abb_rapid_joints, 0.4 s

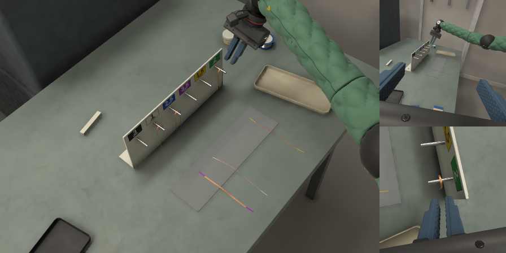R joints 62 52 -25 32 -106 94 -114, 862 -867 928, 25 40 -88, 97 -14 21, 10. L joints 40 24 -20 113 -80 69 -36, 730 31 1189, 5 -99 -14, -100 -4 -5, 110. Torso joints 685. Camera 448 -118 1811, 36 -46 -82, -84 -54 -6
T_ROB_R: MoveAbsJ [61.8,52.1,-25.5,32.4,-105.9,94.2,-114.0], vmax, fine, tool0;
T_ROB_R: g_MoveTo 10.0;
T_ROB_L: MoveAbsJ [40.1,24.1,-19.8,112.7,-80.5,68.7,-35.7], vmax, fine, tool0;
T_ROB_L: g_MoveTo 110.0;
Set_torso [685.2];

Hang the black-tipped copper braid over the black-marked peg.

T_ROB_R: MoveAbsJ [60.4,51.4,-25.4,33.4,-105.5,93.0,-113.1], vmax, fine, tool0;
